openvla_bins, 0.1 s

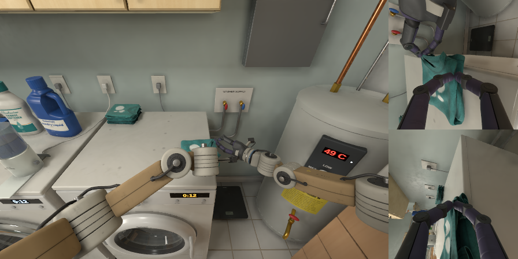R 107 54 710, -66 -29 69, 25 79 57, 0, tips 0 -8 147, 0 7 148. L 67 124 613, 17 19 97, 10 97 -21, 0, tips 0 10 144, 0 -6 144. Base. Head -3 36. Camera 493, 0 -81 -59

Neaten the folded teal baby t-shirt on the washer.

128 128 129 128 128 128 0 128 128 128 128 128 128 128 129 128 128 128 128 0 128 128 128 128 128 128 128 128 128 128 128
